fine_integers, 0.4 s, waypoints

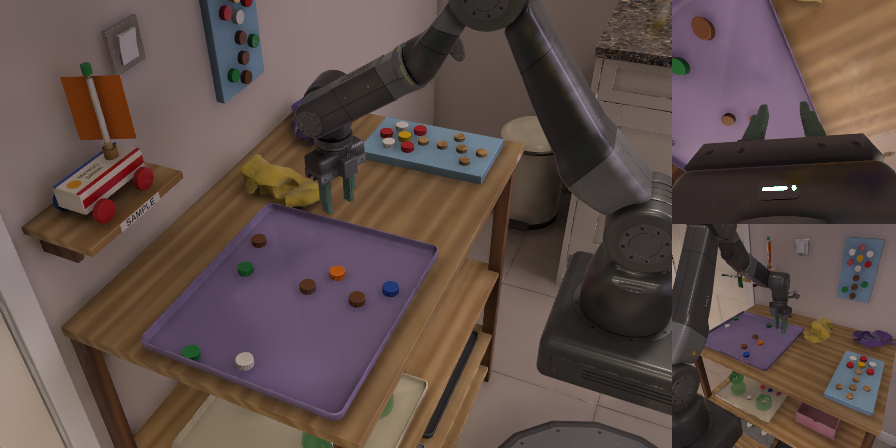R 600 -10 945, 0 0 -100, -36 -93 0, 44. Base. Camera 60 966 1750, 39 -69 -61, -89 -45 -6
60008,-1009,94504,30829,-5819,-57,4419,0,0,0

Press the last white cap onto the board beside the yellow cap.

60066,13740,94541,30429,-7643,-70,4419,-9,-2,0
